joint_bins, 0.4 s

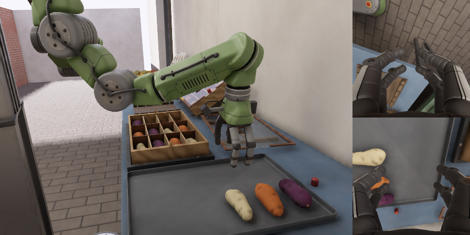R joints 36 10 17 84 125 151 10, 444 -419 109, 3 13 -99, 25 96 13, 89, tips 18 -52 147, 18 53 147, -18 52 147, -18 -53 147. L joints 60 -11 48 76 118 151 -26, 276 539 142, 0 0 -100, -12 99 0, 19, tips 19 17 146, 18 -17 146, -18 -17 146, -18 16 147. Torso joints 792. Base. Camera 54 -891 398, 42 86 -31, 89 -45 -4

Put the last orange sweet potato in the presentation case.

154 187 97 70 166 79 136 181 128 128 128 128 128 128 128 128 128 128 128 128 128 128 128 128 128 128 128 38 128 128 128 128 128 128 128 128 128 128 128 128 128 128 128 128
